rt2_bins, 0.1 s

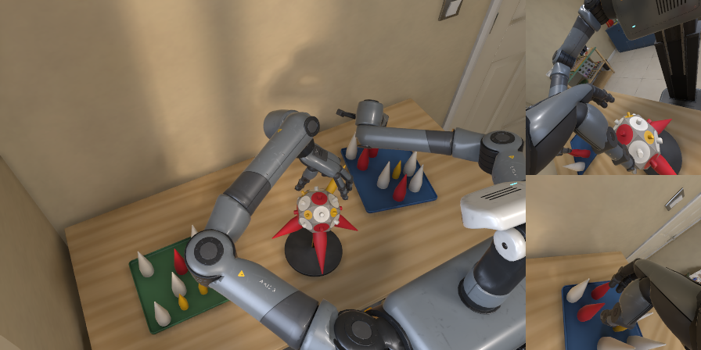R 696 -319 161, -1 -1 -100, 50 -87 0, 45, tips 16 16 124, 26 77 125, 6 77 125, -13 40 66. L 481 15 333, -2 1 -100, 61 79 0, 96, tips 17 13 122, 29 -106 123, 6 -107 125, -13 -40 72. Base. Camera -67 445 1253, 56 -27 -78, -47 -88 -3

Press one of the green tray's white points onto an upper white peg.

0 128 128 128 128 128 128 136 128 128 128 128 128 128 128 128 128 128 128 128 129 132 128 128 128 128 0 128 126 129 128 132 128 128 131 128 128 128 127 128 128 128
